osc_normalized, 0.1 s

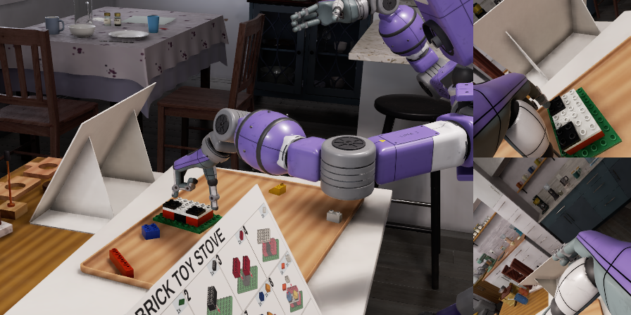R 496 -248 417, 28 94 -21, 94 -31 -12, 96, tips 15 -12 123, 21 106 124, 4 106 125, -13 107 122. L 660 207 74, 3 -3 -100, -97 26 -4, 61, tips 15 5 124, 15 -99 125, 7 -43 74, -10 -40 66. Base. Camera 190 1570 680, 25 -91 -33, -96 -28 3

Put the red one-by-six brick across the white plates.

[0.000, 0.000, 0.000, 0.000, 0.000, 0.000, -1.00, 0.000, 0.000, 0.000, 0.000, 0.000, 0.000, 0.000, 0.000, 0.000, 0.000, 0.000, 0.000, 0.015, 0.057, 0.016, 0.008, 0.016, 0.078, 0.04, 0.001, -0.032, -0.001, 0.000, 0.040, 0.000, 0.000, 0.000, 0.000, 0.000, 0.000, 0.000, 0.000, 0.000, 0.000]
